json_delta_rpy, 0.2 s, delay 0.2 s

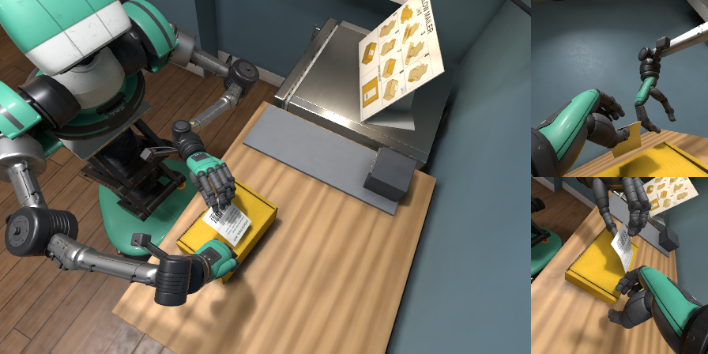R 628 -173 987, 0 -17 -99, 1 99 -17, 39, tips 15 20 125, 21 74 125, 4 74 125, -13 75 122, -28 77 109. L 557 -64 1040, 78 -42 -46, -49 4 -87, 24, tips 15 -27 125, 21 -66 126, 4 -67 125, -12 -67 121, -27 -69 109. Base. Camera 792 -258 1724, -24 42 -87, 80 59 6

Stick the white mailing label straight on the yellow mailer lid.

{"right": {"grip": 0.41}, "left": {"rotation": {"roll": -0.1, "pitch": 0.0, "yaw": -0.2}}}
